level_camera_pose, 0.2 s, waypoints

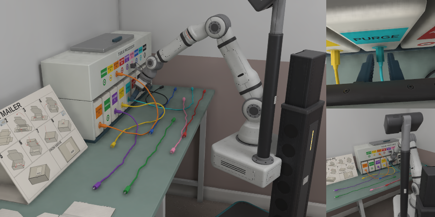R -154 639 1857, -50 85 13, 26 0 97, 24. Base. Camera 713, 0 35 94, 100 0 0
R462660714450585513526500597024 B500500500

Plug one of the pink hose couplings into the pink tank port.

R468655715451585517534500594024
